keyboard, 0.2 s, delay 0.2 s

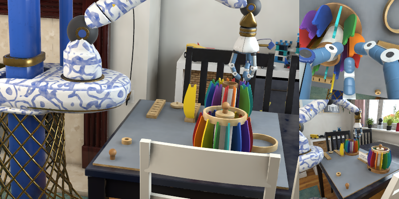R 361 430 1736, 0 100 1, -45 1 -89, 19, tips 0 -18 147, 15 9 146, -15 9 146. Base. Camera 640, 1 29 96, 100 -4 0

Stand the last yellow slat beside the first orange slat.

> a19 r2 w6 q21
